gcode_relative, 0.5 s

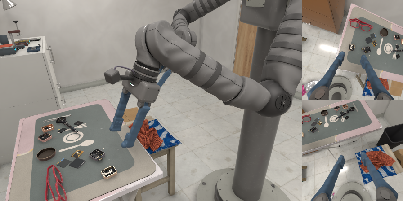R 503 41 793, 60 25 -76, 38 -93 0, 56. L 546 421 824, 40 14 -91, 60 -78 14, 57. Camera 417 857 1128, 10 -90 -43, -100 -8 -6

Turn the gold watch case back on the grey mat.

M2
